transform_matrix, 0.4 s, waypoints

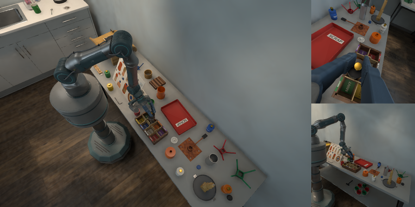R 224 -492 1005, -13 -71 -69, -98 18 0, 19. Base. Camera -246 -814 2090, 45 28 -85, 55 -84 2
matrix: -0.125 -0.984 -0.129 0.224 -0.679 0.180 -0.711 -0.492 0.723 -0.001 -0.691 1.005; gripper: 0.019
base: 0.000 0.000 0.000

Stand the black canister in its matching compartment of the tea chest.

matrix: -0.124 -0.984 -0.129 0.222 -0.680 0.179 -0.711 -0.494 0.722 -0.001 -0.691 0.976; gripper: 0.000
